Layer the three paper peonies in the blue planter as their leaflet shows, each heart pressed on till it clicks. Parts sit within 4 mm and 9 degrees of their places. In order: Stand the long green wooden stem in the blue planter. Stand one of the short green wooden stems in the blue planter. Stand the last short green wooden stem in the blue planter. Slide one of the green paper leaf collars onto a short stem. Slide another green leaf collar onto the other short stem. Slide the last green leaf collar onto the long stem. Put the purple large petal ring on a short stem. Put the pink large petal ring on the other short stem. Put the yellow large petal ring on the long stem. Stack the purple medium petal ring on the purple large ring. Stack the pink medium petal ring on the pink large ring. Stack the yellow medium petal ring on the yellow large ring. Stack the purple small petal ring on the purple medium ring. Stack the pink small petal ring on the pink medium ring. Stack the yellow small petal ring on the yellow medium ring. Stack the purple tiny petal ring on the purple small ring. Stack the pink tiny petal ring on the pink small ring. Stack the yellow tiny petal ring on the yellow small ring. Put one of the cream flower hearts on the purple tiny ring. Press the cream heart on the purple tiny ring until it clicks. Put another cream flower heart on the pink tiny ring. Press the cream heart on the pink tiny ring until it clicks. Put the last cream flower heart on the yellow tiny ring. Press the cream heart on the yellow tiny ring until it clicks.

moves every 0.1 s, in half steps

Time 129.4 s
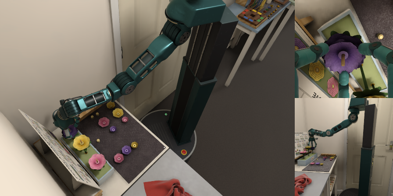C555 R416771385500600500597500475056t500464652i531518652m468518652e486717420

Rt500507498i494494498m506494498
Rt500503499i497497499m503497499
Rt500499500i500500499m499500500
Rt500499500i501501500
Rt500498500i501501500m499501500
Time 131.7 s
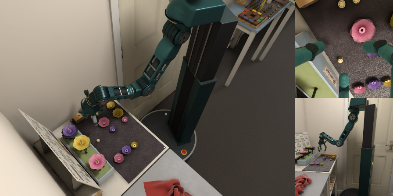C555 R442782410500600500599500486069t500457652i537521652m463521652e512750443

R546584540500492500500
R537574533500494500500
R528560523500496500500
R514536511500498500500
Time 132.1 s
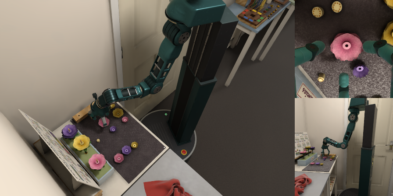C555 R451799418500600500600500491069t500457652i537522652m463521652e523755451

hold
R500502500
hold
hold
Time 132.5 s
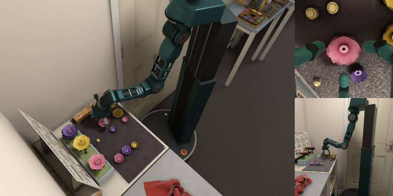C555 R452801419500600500600500492069t500457652i537522652m463521652e524756452

R500512500
R498526500500498500500
R500530500
R500526500
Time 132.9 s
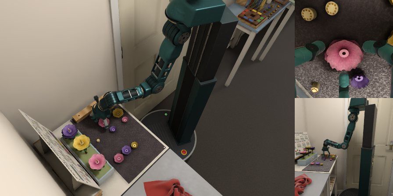C555 R452806419500600500600500493069t500457652i537522652m463521652e525756452

R500516500
R500506500
hold
hold
Rt500505500i496498500m504498500
